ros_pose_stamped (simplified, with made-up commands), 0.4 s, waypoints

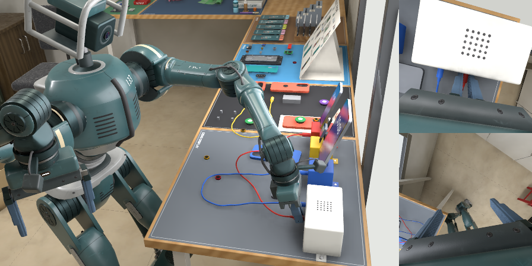R 372 -420 315, 1 -1 -100, -50 -86 1, 110. L 636 74 44, 26 10 -96, 33 -94 -1, 12. Base. Camera 936 -747 818, -50 70 -51, 83 55 -7
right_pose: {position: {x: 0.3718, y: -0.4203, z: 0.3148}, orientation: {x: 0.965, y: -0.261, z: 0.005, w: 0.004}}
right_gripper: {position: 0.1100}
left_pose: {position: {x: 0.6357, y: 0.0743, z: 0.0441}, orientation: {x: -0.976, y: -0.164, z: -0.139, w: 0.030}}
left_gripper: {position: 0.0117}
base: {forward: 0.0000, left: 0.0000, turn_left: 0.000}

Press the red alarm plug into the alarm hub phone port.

right_pose: {position: {x: 0.3744, y: -0.4199, z: 0.3132}, orientation: {x: 0.967, y: -0.254, z: 0.003, w: 0.004}}
left_pose: {position: {x: 0.6359, y: 0.0747, z: 0.0437}, orientation: {x: -0.975, y: -0.158, z: -0.153, w: 0.025}}
left_gripper: {position: 0.0000}
base: {forward: 0.0011, left: -0.0003, turn_left: 0.000}
